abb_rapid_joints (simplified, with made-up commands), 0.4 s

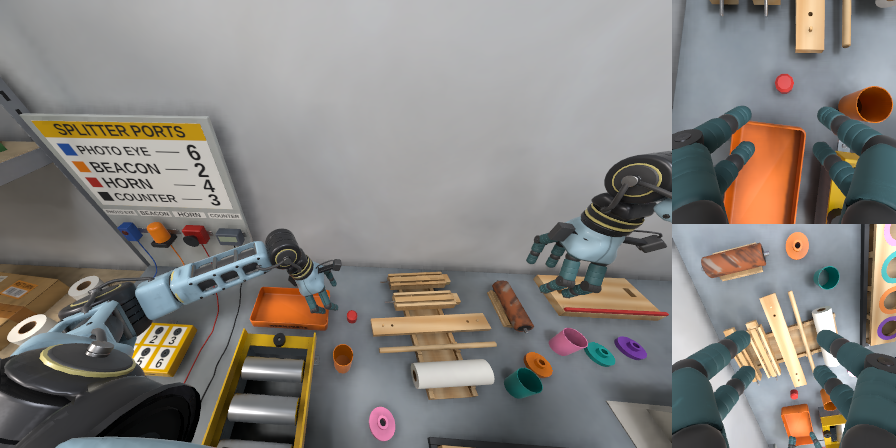R joints 100 48 -93 82 -84 95 28, 541 -271 325, 0 0 -100, -99 -11 0, 56, tips 19 -36 131, 19 36 131, -19 36 131, -19 -36 131. L joints 22 55 -39 118 -115 72 -112, 431 173 142, 18 -37 -91, -91 -42 -1, 56, tips 19 36 131, 19 -36 131, -19 -36 131, -19 36 131. Torso joints 753. Base. Head 22 41. Camera 132 30 700, 70 28 -66, 37 -93 0
T_ROB_R: MoveAbsJ [100.0,47.8,-92.8,82.3,-84.0,95.0,28.4], v10, fine, tool0;
T_ROB_R: g_MoveTo 56.2;
T_ROB_R: Set_thumb [18.6,-36.4,131.2];
T_ROB_R: Set_index [18.6,36.0,131.0];
T_ROB_R: Set_middle [-18.6,36.0,131.0];
T_ROB_R: Set_ring [-18.6,-35.8,131.0];
T_ROB_L: MoveAbsJ [22.4,55.5,-38.6,117.7,-114.7,72.0,-112.0], v10, fine, tool0;
T_ROB_L: g_MoveTo 55.8;
T_ROB_L: Set_thumb [18.5,36.2,130.8];
T_ROB_L: Set_index [18.6,-35.8,131.0];
T_ROB_L: Set_middle [-18.6,-35.8,131.0];
T_ROB_L: Set_ring [-18.6,35.7,131.0];
Set_torso [752.8];
Set_base [0.0,0.0,0.0];
Set_head [21.5,41.4];

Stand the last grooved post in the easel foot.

T_ROB_R: MoveAbsJ [99.9,47.7,-92.8,82.2,-84.0,95.0,28.3], v10, fine, tool0;
T_ROB_R: g_MoveTo 56.6;
T_ROB_R: Set_thumb [18.6,-36.0,130.5];
T_ROB_R: Set_index [18.6,36.8,130.6];
T_ROB_R: Set_middle [-18.6,36.8,130.6];
T_ROB_R: Set_ring [-18.6,-35.9,130.4];
T_ROB_L: MoveAbsJ [29.1,44.4,-43.9,110.6,-120.3,75.4,-109.9], v150, fine, tool0;
T_ROB_L: g_MoveTo 56.0;
T_ROB_L: Set_thumb [18.5,36.4,130.8];
T_ROB_L: Set_index [18.6,-36.2,131.0];
T_ROB_L: Set_middle [-18.6,-36.2,131.0];
T_ROB_L: Set_ring [-18.6,36.1,131.1];
